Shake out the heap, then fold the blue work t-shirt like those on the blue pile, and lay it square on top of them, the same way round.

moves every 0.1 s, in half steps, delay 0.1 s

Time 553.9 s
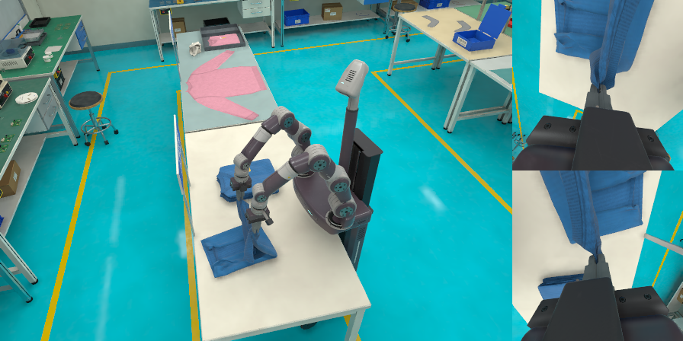C541 R458823563487599495408486464004e514728598 L479823510487599496592514536004e544727523

hold
hold
hold
hold
hold
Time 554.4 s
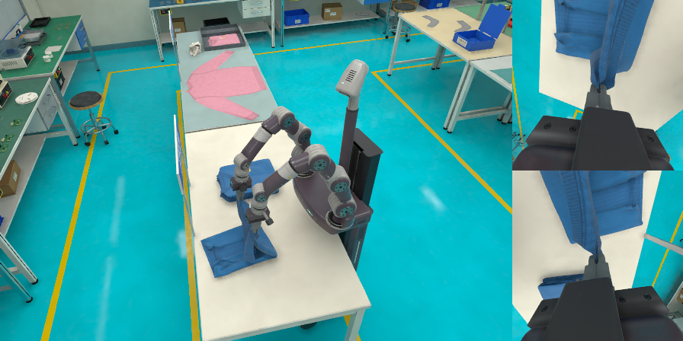C541 R458823563487599495408486464004e514728598 L479823510487599495592514536004e544727523

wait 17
R494508507 L494510507
R485522510 L484522512
R475536516 L473536515
R469542516 L467544516
R465546513 L464548511
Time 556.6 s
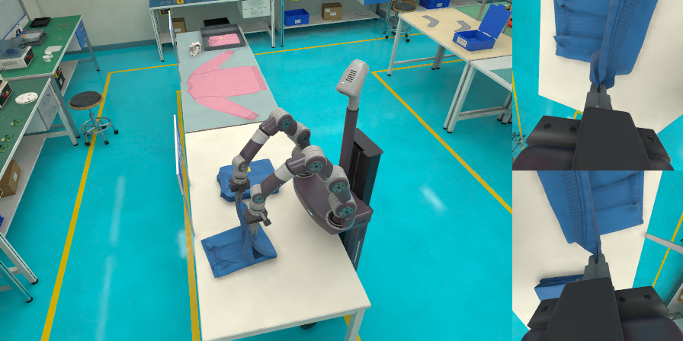C541 R455827565487599495408487464004e511730597 L476828512487599495592513536004e539730523

R465548507 L465548505
R465550501 L465548501
R463550498 L463550498
R464548496 L462550496
R464546494 L462548494
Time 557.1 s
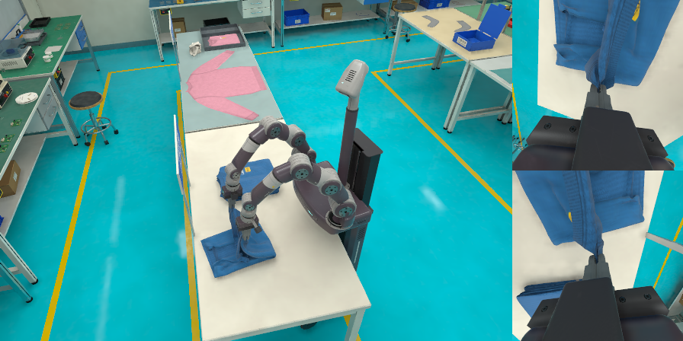C541 R445841566488599495408487464004e499739593 L466841514488599496592513536004e526739523

R464546488 L462544486
R464544480 L465542478
R466542472 L464542472
R467540468 L465542468
R465542468 L466542466
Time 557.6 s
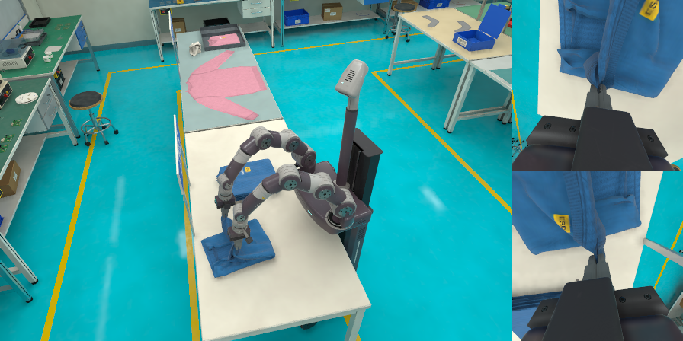C541 R435853562488599496408487464004e489750588 L456854509488599496592513536004e515751520

R465542468 L465542468
R465542468 L465542470
R465542470 L465542470
R466542472 L465542470
R466540472 L466542472
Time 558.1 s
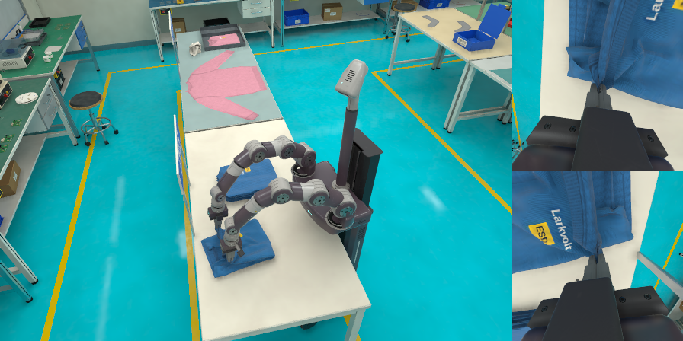C541 R426865554488599496408487464004e481765582 L446866501487599496592513536004e507765515

R471534476 L471534476
R480524482 L478524482
R490512491 L488510491
L499502498498500501500
hold
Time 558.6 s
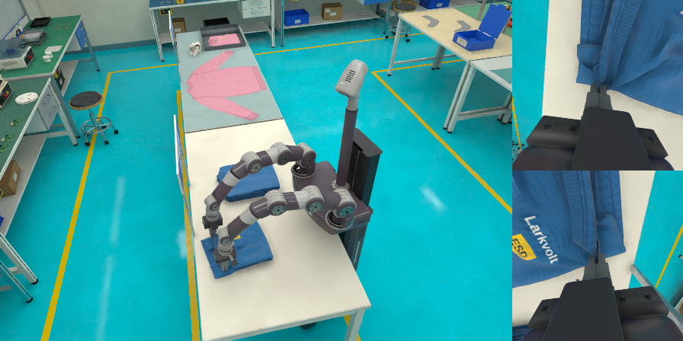C541 R419873548487599495408487464004e477778579 L439874496487599496592514536004e503777512

hold
hold
hold
hold
hold
hold
hold
hold
R502498501
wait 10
R498500499 L499498498
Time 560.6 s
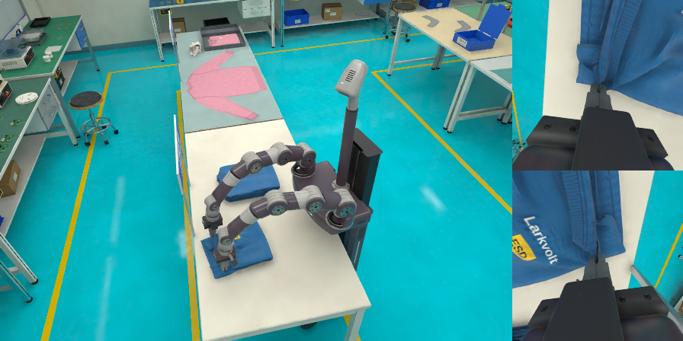C541 R419873548487599495408486464004e477778579 L439874496487599495592514536004e503777512

R492504498 L495500496
R486506496 L491504494
R485508496 L488506492
R483510495 L488506491
R483510495 L488504491
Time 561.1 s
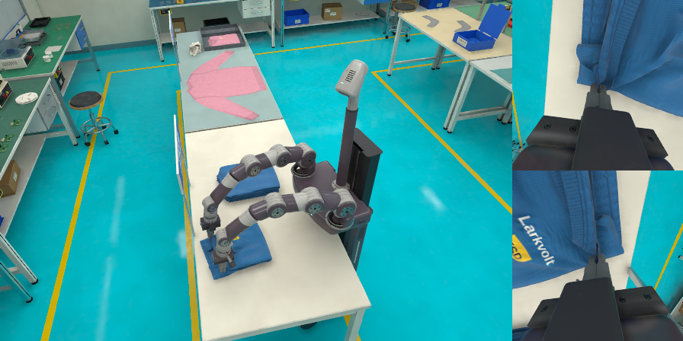C541 R416875547487599495408487464004e476782579 L437875494487599495592514536004e502780511

R486508496 L489504493
R490506499 L493502496
L497500497
hold
R502498501
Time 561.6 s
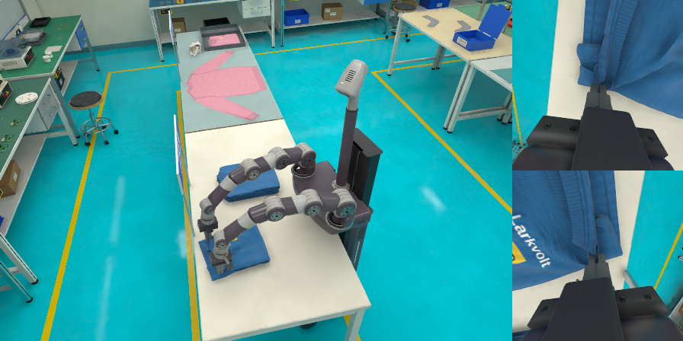C541 R413877546487599495408486464004e474788579 L434876493487599495592514536004e501785510

hold
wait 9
R496498499500500500513 L497498497500500500514
R492494498499500502528 L491494495500500500529
R487476494498500506500 L484476491498500506500
R488452492495500509506 L484454491497500510506
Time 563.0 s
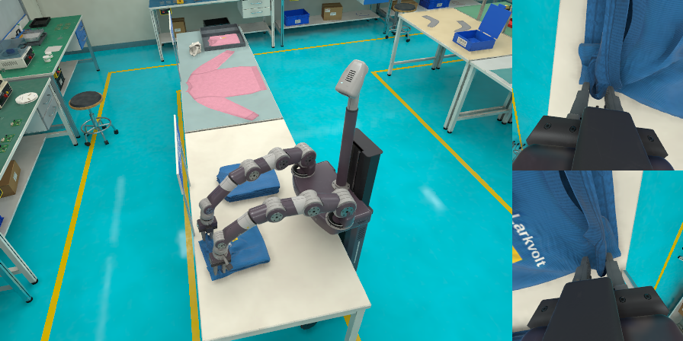C541 R412877546487599495408486464032e474789579 L433876492487599495592514536033e501786510

R501430498495500509500 L497432495495500509500
R514418508498500508506 L515422500496500507506
R533418522 L538420506
R550426530500500500506 L558426510499500502506
R558434537 L569434513501500498500
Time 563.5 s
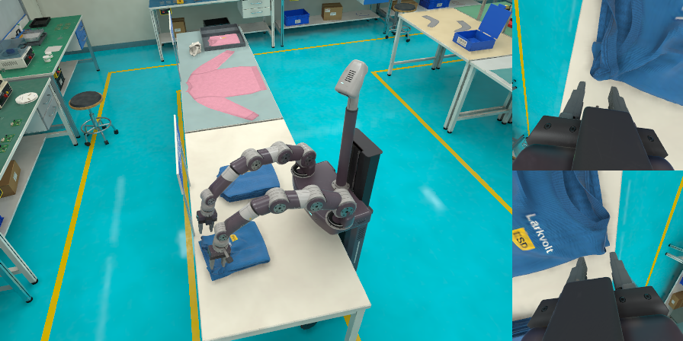C541 R413860547480598493409479465044e478771581 L434860491480598492591521535045e505770511

R564442538501500496506 L574442516501500496505
R568452539502500492500 L578452519502500492500
R574458539505500489505 L583460523505500489506
R576462540506500487500 L585466523506500487500
R580466541506500487505 L585466523504500486505
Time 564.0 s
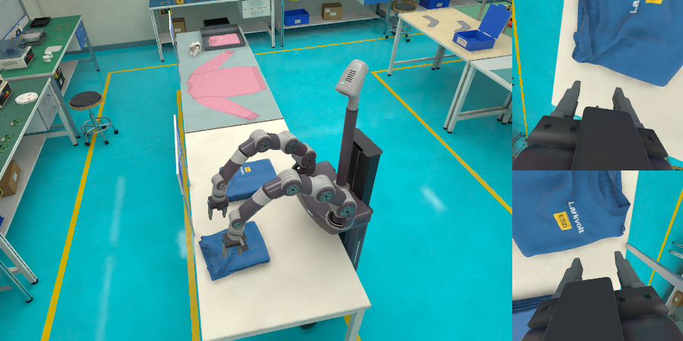C541 R429846557484598494408483464061e489750587 L453846496484598494592517536062e518749514

R582466543506500487500 L589468524504500486500
R583468544506500487506 L590470527506500487505
R586472542506500487500 L592472527506500487500
R584474542506500487500 L590476527504500486503
R572480534503500488500 L577480523503500488500
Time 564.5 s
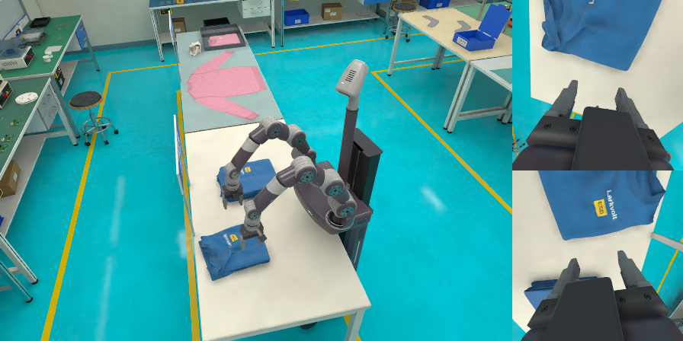C541 R451837568494600498407493464072e502737594 L476837502493600498593507536072e532736517

R555486527503500490500 L557486518505500491500
R531492515 L532494511
R511498505503500497503 L511498505501500496500
R502500501
hold
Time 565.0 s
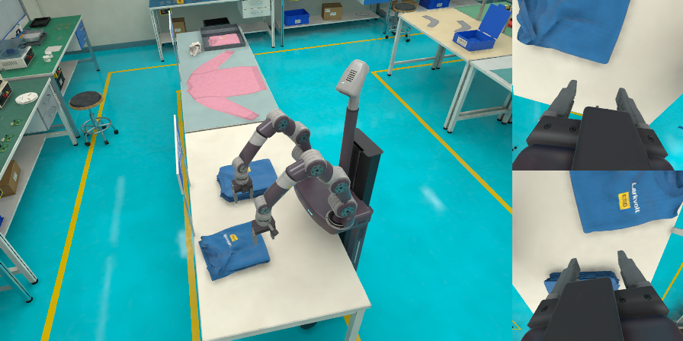C541 R462834574499600500407500464075e508732598 L488834506499600500593501537075e539731519

hold
hold
hold
R509518496499500502497 L504518507
R517538492 L505540518499500502496
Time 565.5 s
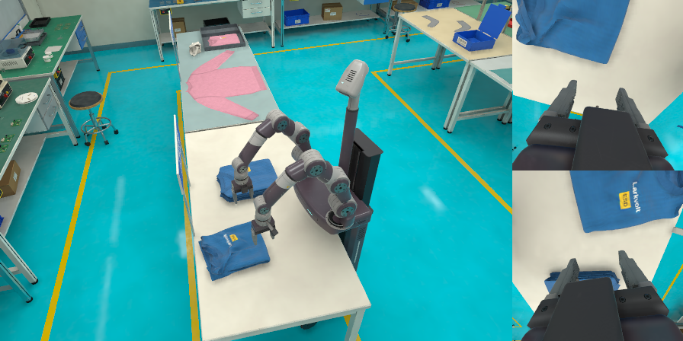C541 R462834574500600500407500464075e508732598 L488834506500600500593500536075e539731519

R524558490497500503500 L507560527499500504500
R526568488497500503495 L508572531498500506497
R526574488498500506500 L508576531
R524574488498500506500 L508576531498500506497
R524570490496500505500 L507574527498500506500
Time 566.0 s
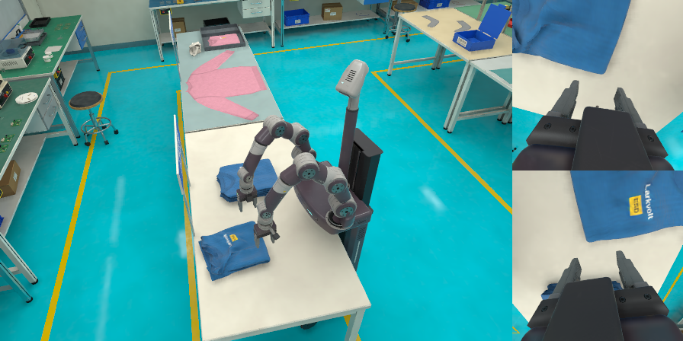C541 R467850571497600499407497464067e504738593 L490851513497600499593503536068e532737521

R521568491497500503496 L508570523498500506500
R514564494499500504500 L506566516
R509560496499500504500 L504560509
R504554499 L501556504499500502500
R504550501 L501552502
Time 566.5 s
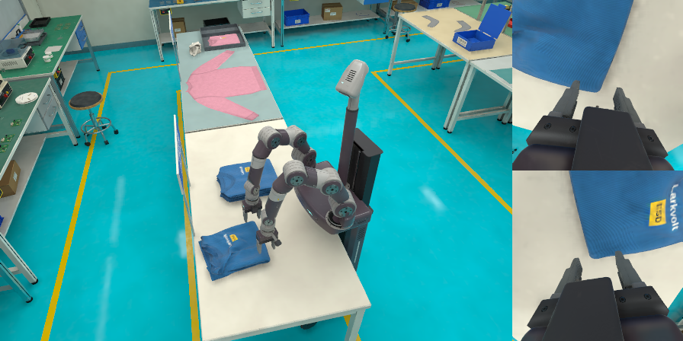C541 R471868568494600498407494464063e498748585 L491869518494600498593506536065e522748522

R502544501 L502542501
R502536501 L502536501
R502528501 L502530501
R502524501 L502524501
R503518503 L502516501
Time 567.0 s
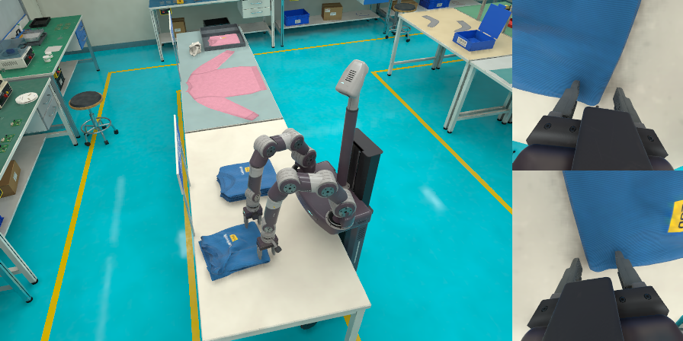C541 R471880568494600498407493464063e493757582 L491881518494600498593507537065e516757522

R501510502 L502512501
R502506501 L502506501
hold
hold
hold
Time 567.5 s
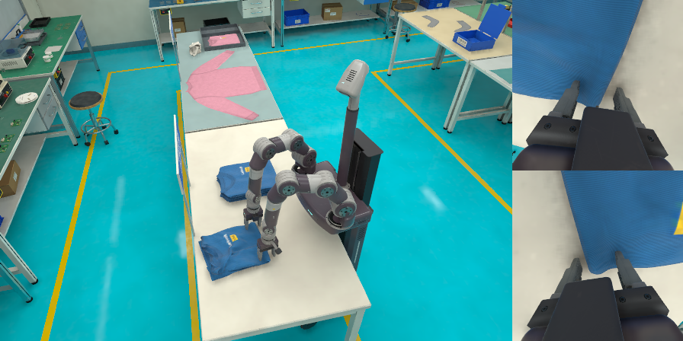C541 R471882568493600497407492464063e492759581 L491883518493600498593507536065e515759522

hold
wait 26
R499504502501500498488 L500502500500500500486
R498504499501500498475 L496502499500500500474
R498504499 L496502499
R502504501502500499490 L498502499501500498490
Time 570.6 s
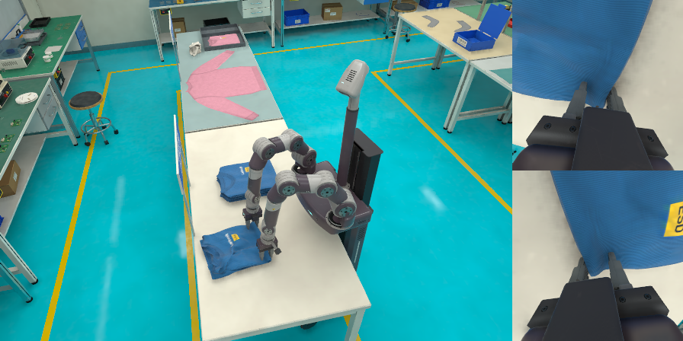C541 R470882568493600497407492464039e492759581 L490883517493600497593508536039e515759522

R500504500502500499490 L498502499501500498490
R499506502501500498490 L499504498501500498490
R498506501501500498490 L497504497500500500490
R498506499501500498490 L496504499500500500490
R498506499502500499490 L496504499501500498490
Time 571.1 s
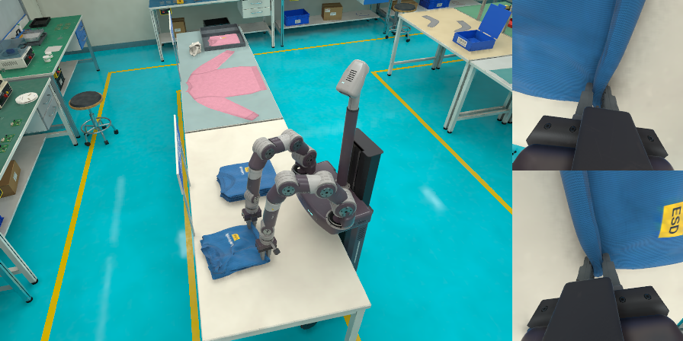C541 R469882567493600497407492464013e492759581 L489883517493600497593508536013e514759521

R498506501502500499493 L496506499501500498494
R498506499501500498494 L499506498500500500494
hold
hold
L502506501501500498500
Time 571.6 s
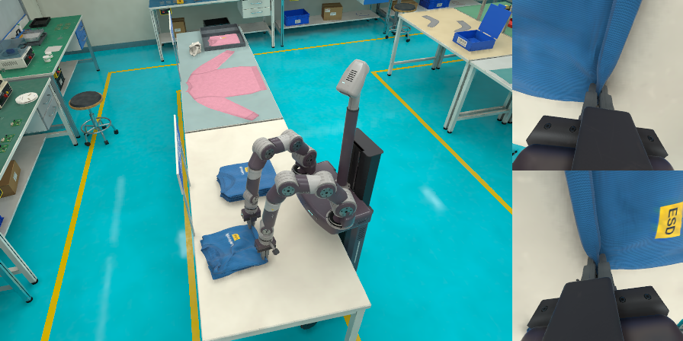C541 R469882567494600497407493464008e491760581 L488883517493600497593508536008e514760521

hold
hold
R499492502 L501490498
R498474501 L501472498
R496454499 L499454498
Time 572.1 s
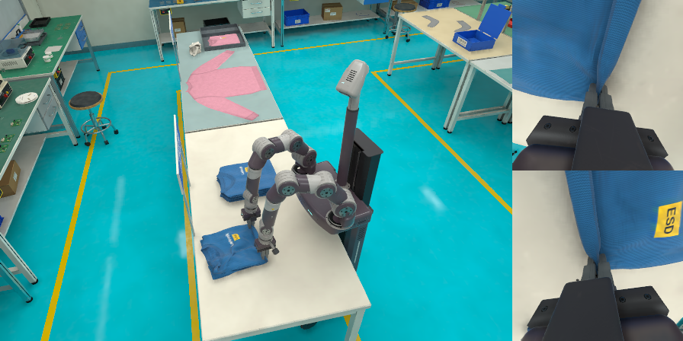C541 R468881567494600497407493464008e491759581 L488882517493600497593507536008e514759521

R496438499 L499436498
R496432499 L499430498
R494432498 L497430497
R488432497499500502500 L493434496500500500500
R489434495 L488434497499500502500
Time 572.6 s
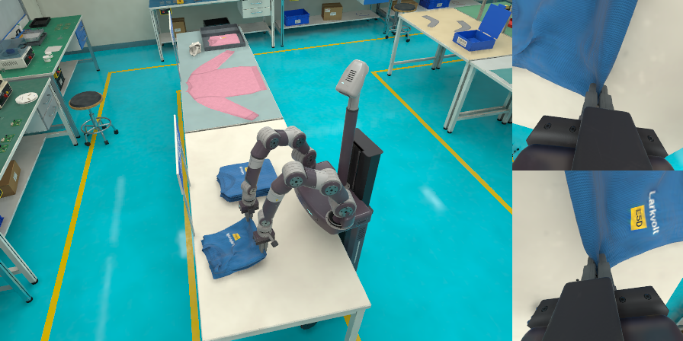C541 R467865566493600497407493464008e497748586 L486865516493600497593508536008e522747522

R487434494 L486434496
R487434494 L487432494
R487434494499500502500 L487434494
R487434494 L487434494499500502500
R487434494 L487434494
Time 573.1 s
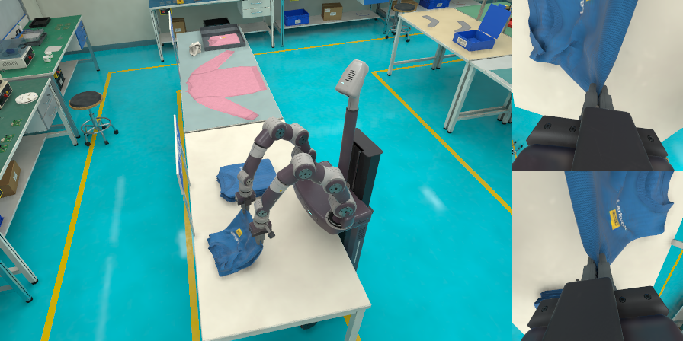C541 R463847565492600497407491464008e505738591 L482848514492600497593508536008e530737522

R485434494 L489434495
R485434494499500502500 L487432494499500502500
R485436494 L487434494
R488446497 L490446497
R492460498 L492460498
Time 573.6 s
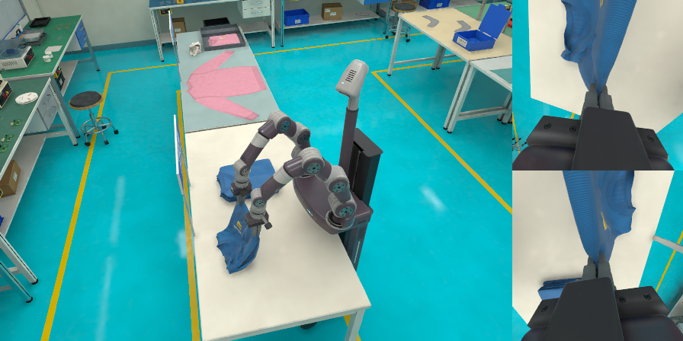C541 R459830563491599496407490464008e510732595 L479831513490599497593510536008e538731523

R496478499 L496478499
hold
hold
hold
hold
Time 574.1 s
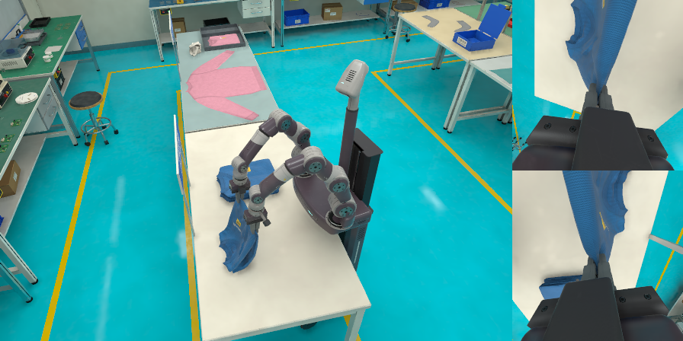C541 R458826563491600497407490464008e512730596 L478827512491600497593510536008e540730523

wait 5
R502496501 L502496501
R502488501e498486499 L502488501e498486499
R502476501e498472499 L502474501e498472499
R502462501e498462499 L502462501e498460499
R504454501e500454500 L504454501e498454499
R502442501e501448502 L502444501e502448501
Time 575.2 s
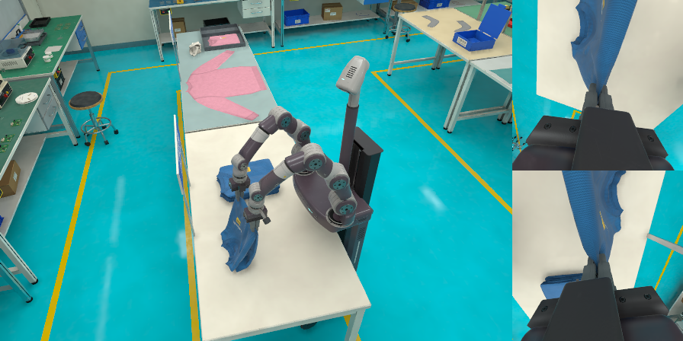C541 R458822563491600497407490464008e511726596 L478822512490599497593510536008e540725523

R502438501e503448503 L502438501e504448501
R501442502e503450503 L502442501e504450501
R503452503e500454500 L502450501e500454500
R502456501e498456499 L502456501e498456499
R502454501e500456500 L502454501e500456500
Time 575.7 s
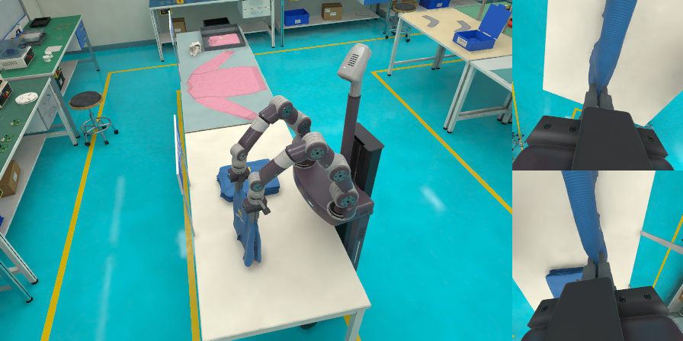C541 R458807563491599496407490464008e512712596 L478808512490599497593510536008e540712523

R502454501e500456500 L502454501e500456500
R504456501e498456499 L502456501e500456500
R502454501e498456499 L502454501e500456500
R502456501e498456499 L502454501e500456500
R501456502e500456500 L502454501e500456500
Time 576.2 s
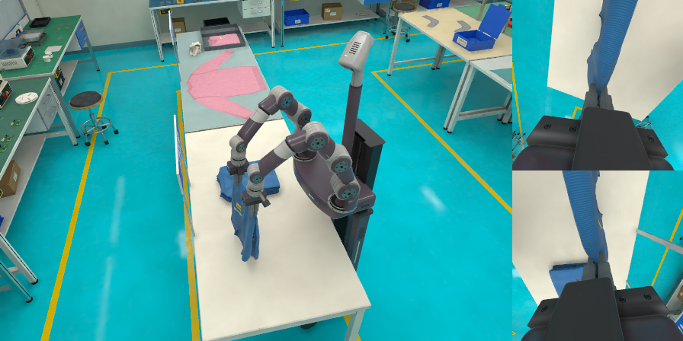C541 R458795563491600497407490464008e512700596 L478796512491599497593510536008e540700523

R501458502e498456499 L502458501e498456499
R502466501e495458496 L504468501e494458500
R502480501e495474496 L504480501e494472500
R502492501
hold
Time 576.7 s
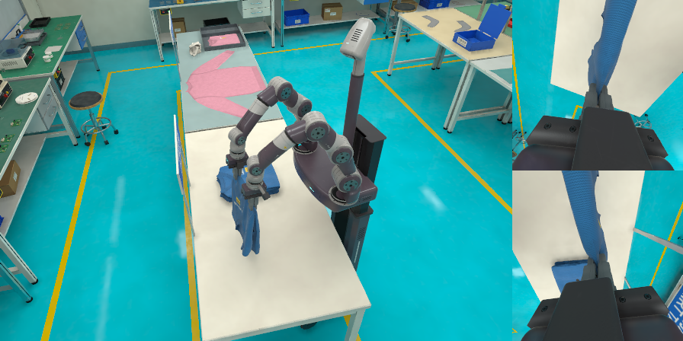C541 R458787563491600497407490464008e511690596 L478787512491599497593510536008e539689523

hold
hold
hold
hold
hold
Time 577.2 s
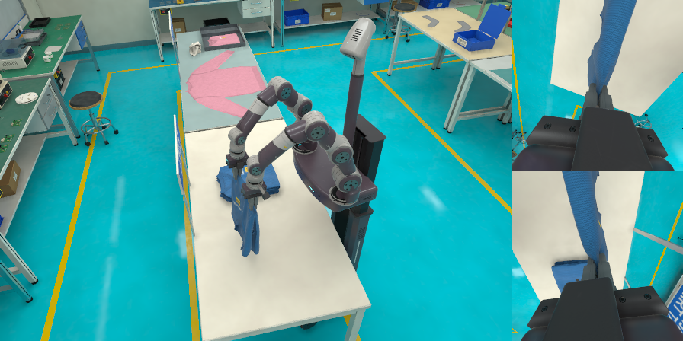C541 R458786563491600497407490464008e511690596 L478787512491599497593510536008e539689523

hold
hold
hold
hold
hold
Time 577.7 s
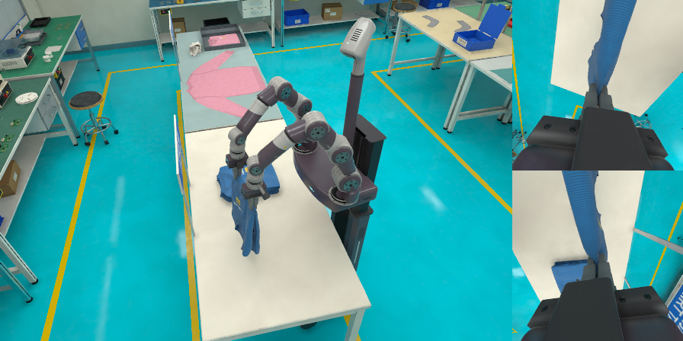C541 R458786563491600497407490464008e511690596 L478787512491600497593510536008e539689523

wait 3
R504488501499500502500 L502488501498500501500
R504478501499500504500 L502478499497500503500
R504466501498498506500 L504466499499500504500
R504462501 L506462502499500504500
R504466501497500503500 L506466502497500503500
R502474501 L504474501497500503500
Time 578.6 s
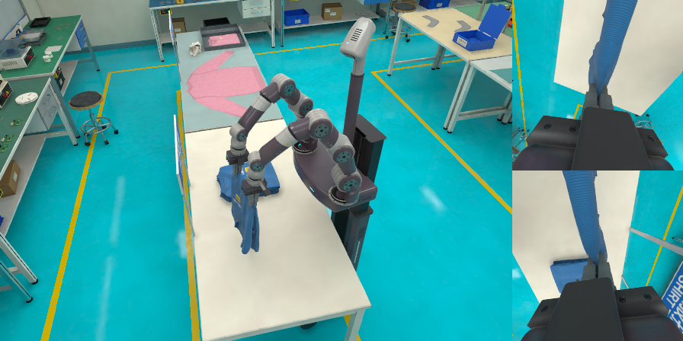C541 R458781563488599496408487464008e515688598 L478781512488599496592513536008e543687524

R501484502499500502500 L502484501
hold
R502498501
hold
hold
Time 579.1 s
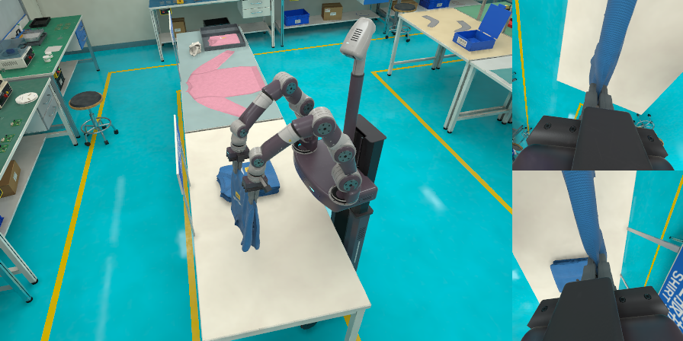C541 R458777563487599495408486464008e517687599 L478778512487599494592514536008e545686524

hold
hold
L502498501 B498496499
B495489498
B492480496
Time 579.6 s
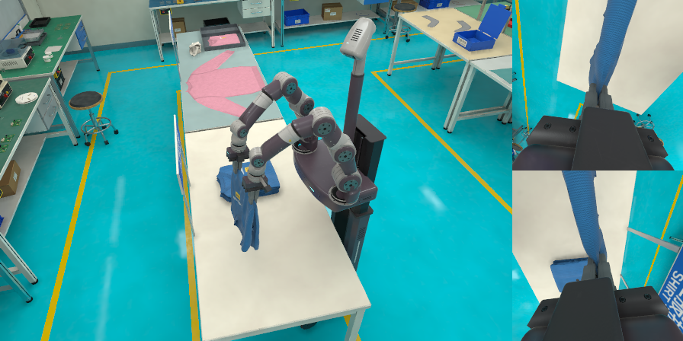C541 R458777563487599495408486464008e517687600 L478778513487599494592514536008e545686525

B488471495
B484462493
B481455491
B478450490
B476445489
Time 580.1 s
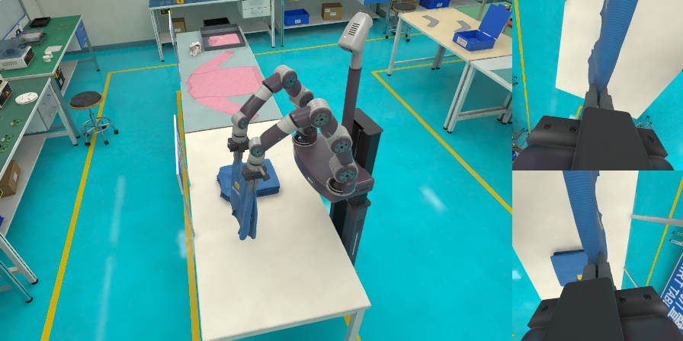C541 R459777584486599495407486466008e518687619 L477778533487599495593514534008e545686543

B474440489
B473437488
B472436488
B471435487
B472436488
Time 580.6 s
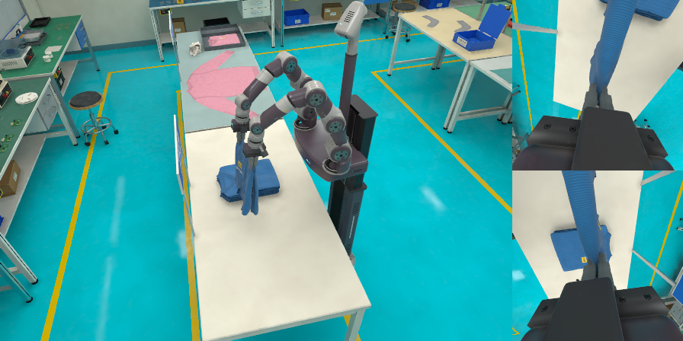C541 R461777624486599496406486470008e521687656 L477778571486599495594514530008e545686579

B473437488
B475441489
B477446489
B479452490
B482458492
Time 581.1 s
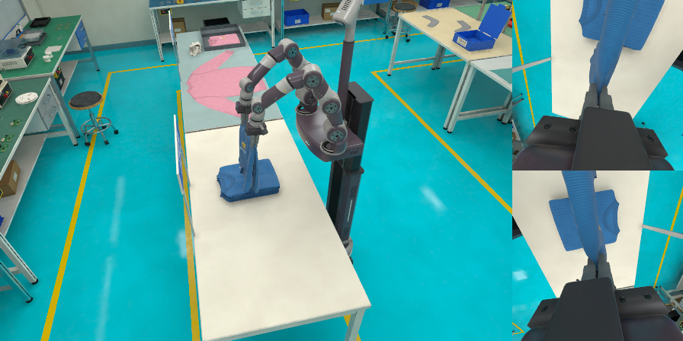C541 R465777664486599496404486474008e526687693 L479778612486599495596514525008e547686615

B485466494
B489474495
B492483496
B496491498
hold
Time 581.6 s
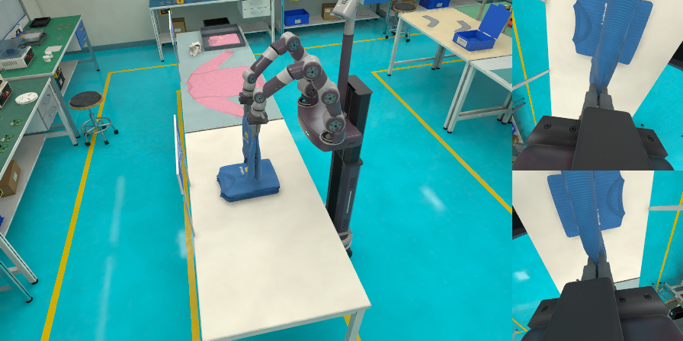C541 R468777685486599496404485476008e530687712 L480778632486599496596515523008e549686634

hold
hold
hold
hold
hold
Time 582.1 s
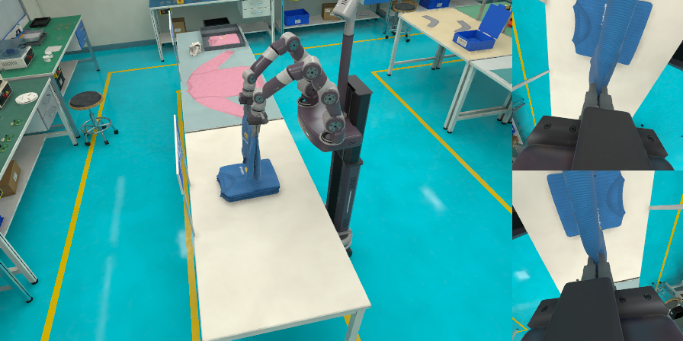C541 R467777685486599497404486476008e530687713 L480778631486599496596514523008e549686635

hold
hold
hold
hold
hold
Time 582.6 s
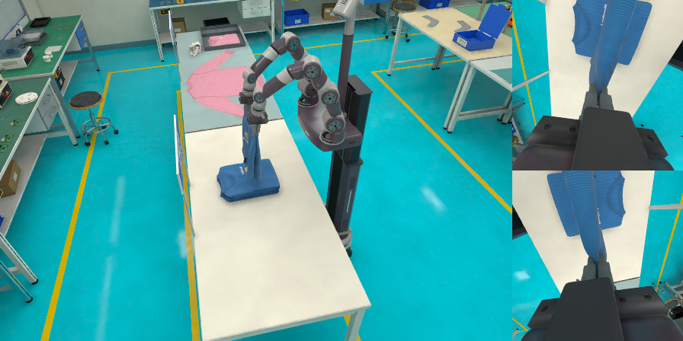C541 R468777685486599497404486476008e530687713 L480778632486599496596514523008e549686635

hold
hold
hold
hold
hold
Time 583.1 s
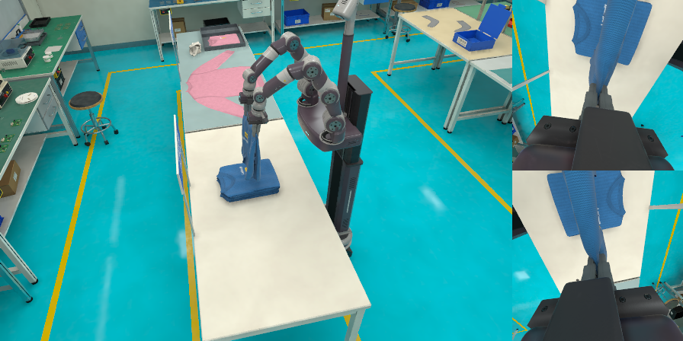C541 R468777685486599497404486476008e530687713 L480778632486599496596514523008e549686635

hold
hold
hold
hold
hold
